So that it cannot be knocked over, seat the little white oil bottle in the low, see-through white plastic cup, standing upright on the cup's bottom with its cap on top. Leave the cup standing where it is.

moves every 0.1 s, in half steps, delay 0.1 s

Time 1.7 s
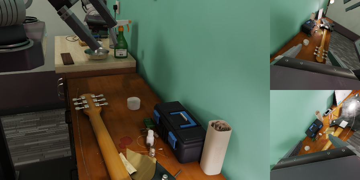C527 R482538399561579506473528408110e395454427 L468571499533556424414484451110e422476537

hold
R508504501500498500500
R520510501498494500500
R534528499496490501500
R542552498492484499497
R542574498490478499500
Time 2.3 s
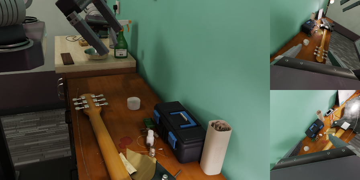C527 R489544399560579509480525405107e404452420 L468571500533556424414484451110e422476537

R538588497488474500484
R534594495488472500500 L498498500
R532596495486472500484
R530596498486470498500
R528596500486470498485
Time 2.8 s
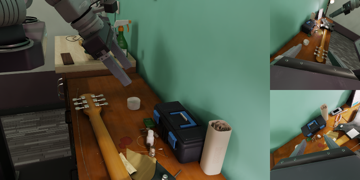C527 R499570399556581515506515401075e432460404 L468571500533556424414484451110e422476537

R528596500486470498500
R529596502486470500487
R529590504486474500500
R529580506488478498500
R525566506492482497500
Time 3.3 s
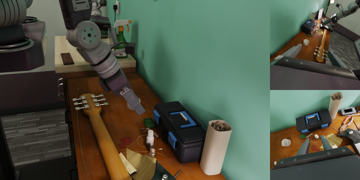C527 R507595399552583519531503405047e454478395 L468571499533556424414484451110e422476537

R521552505494488499500
R517538506496494499500
R513526506
R508514503
R502504502500500500500
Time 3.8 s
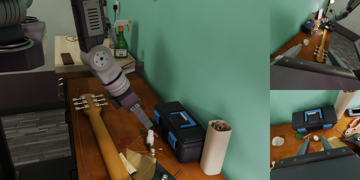C527 R512605401551584520536500407047e461487394 L468571499533556424414484451110e422476537

hold
hold
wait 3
R498496500
hold
hold
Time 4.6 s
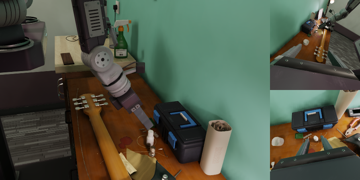C527 R512605401551584520537500407047e461487394 L468571499533556424414483451110e422476537

R498500500
R505510503
R513522506498500500500
R517530508
R519532507
R517530508
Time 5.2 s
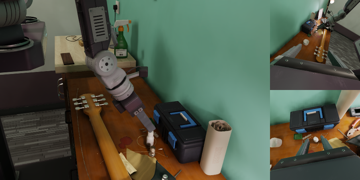C527 R515611402550584520537500407047e465493395 L468571499533556424414483451110e422476537

R515524508
R511520506
R509516505
R507510503
R502506502
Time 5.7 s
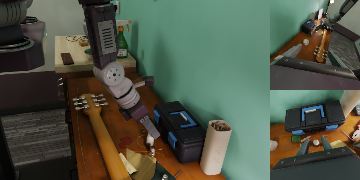C527 R519617404550584520537500407047e468499396 L468571499533556424414484451110e422476537

R500502502
hold
hold
R498498500500500500460
R498498500500500500460
R498498500500500500460
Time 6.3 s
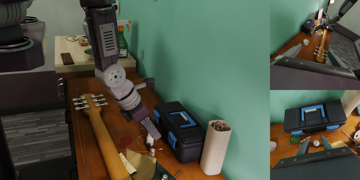C527 R519618404550584520537500407047e468499397 L468571499533556424414483451110e422476537

R498498500500500500460
R498498500500500498483
hold
R498498500500500500500
hold
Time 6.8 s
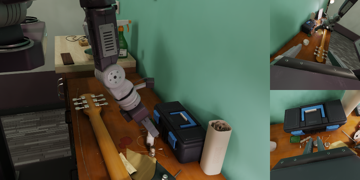C527 R519618404551584520537500407017e468499396 L468571499533556424414483451110e422476537

hold
hold
hold
R498484500
R498468500
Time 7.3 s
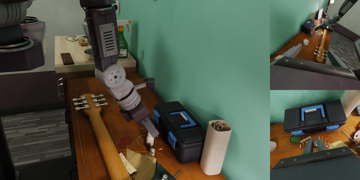C527 R519618404551584520537500407017e468498397 L468571499533556424414483451110e422476537

R498450502500498500500
R495438511500494500500
R489436534500486500500
R483442563500478500500
R476462588502474500500
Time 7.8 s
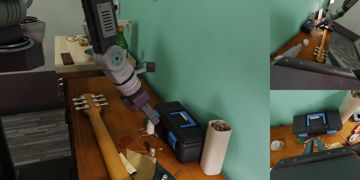C527 R518604408549584522543499410017e462485401 L468571499532556424414483451110e422476537

R473484605502470502500
R472496611502468500500
R470500611502468500500
R467500610502468500500
R467500610502468500500
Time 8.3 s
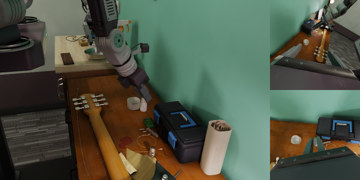C527 R512600436541584535565499424017e463482416 L468571500532556424414483451110e422476537

R470500601502472500500
R473502591502478502500
R479508576502482502500
R483512561502488500500
R488514540502494500500
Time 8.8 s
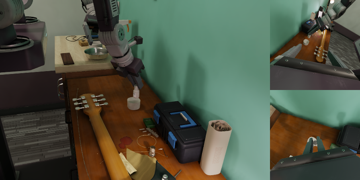C527 R506602460533584543580500440017e464484429 L468571500533556424414484451110e422476537

R491512523
R494506511
hold
hold
hold
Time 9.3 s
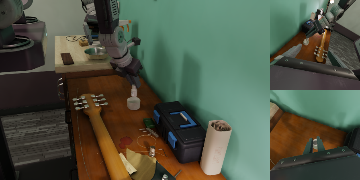C527 R504604465532584544581500441017e464486431 L468571500533556424414484451110e422476537

R500514500
R500528500498500498500
R498534500
R498532500
R498530500
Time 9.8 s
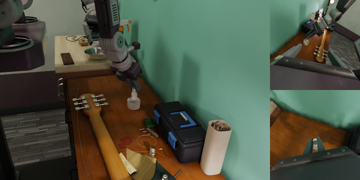C527 R504610465532584543581500441017e467491432 L468571500533556424414483451110e422476537

R498526500
R498520498
R498516498
R498510500
R498506500
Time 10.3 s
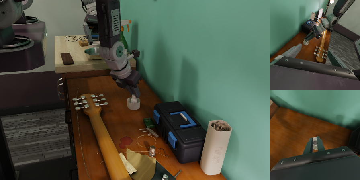C527 R504616465532584543581499441017e470497433 L468571500533556424414484451110e422476537

R498502500
hold
hold
R498500500500500500530
hold
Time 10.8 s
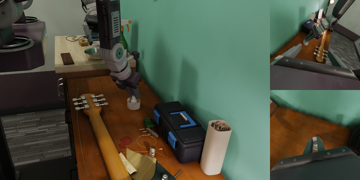C527 R504617465533584543581499441017e470497433 L468571500533556424414483451110e422476537

hold
hold
R500498498
hold
R497490496
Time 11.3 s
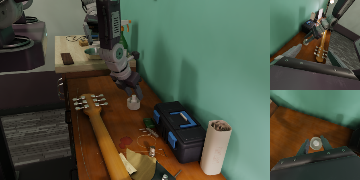C527 R504617465532584543581499441047e470497433 L468571500533556424414483451110e422476537

R493478493
R486462484
R480448475
R470436462500500500536 L498498498
R460428449
